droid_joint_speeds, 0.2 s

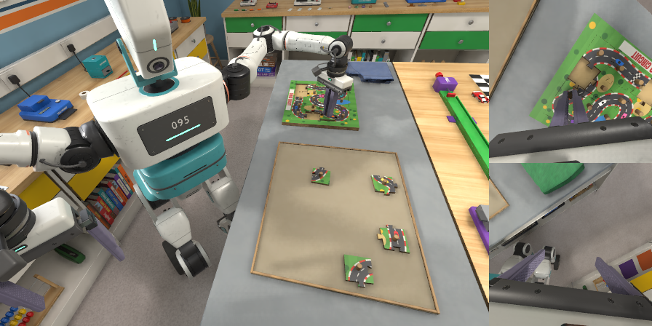R joints -7 126 28 115 130 -89 36, 341 -319 195, 0 0 -100, 0 -100 0, 128. L joints 85 127 -81 112 -85 93 -112, 168 592 36, 0 0 -100, -99 13 0, 10. Torso joints 193. Base. Camera 670 -147 628, -60 37 -71, 59 80 -8

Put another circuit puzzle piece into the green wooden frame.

[0.00, 0.00, 0.00, 0.00, 0.00, 0.00, 0.00, 0.00, -0.01, 0.00, -0.08, 0.01, -0.03, -0.08, 0.00, 1.00, 0.000, 0.000, 0.000, 0.00]
